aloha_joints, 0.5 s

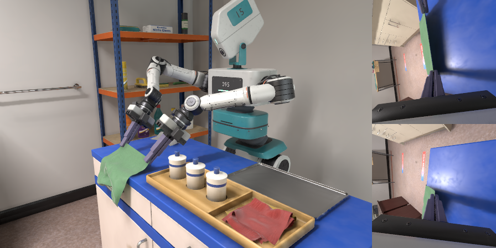R joints 113 23 -126 93 -114 45 -6, 654 -104 45, 65 9 -75, -75 1 -66, 2. L joints 99 36 -107 93 -115 46 -26, 660 117 44, 64 -24 -73, -75 2 -66, 2. Torso joints 219. Base. Camera 1114 934 404, -59 -77 -24, -79 61 -1
[1.726, 0.628, -1.863, 1.615, -2.014, 0.796, -0.448, 0.01, 1.972, 0.406, -2.194, 1.619, -1.983, 0.789, -0.100, 0.01, 0.219, 0.000, 0.000, 0.000]

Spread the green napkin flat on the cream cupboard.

[1.743, 0.700, -1.866, 1.788, -2.038, 0.874, -0.358, 0.00, 2.024, 0.449, -2.212, 1.784, -1.986, 0.840, -0.013, 0.00, 0.219, 0.000, 0.000, 0.000]
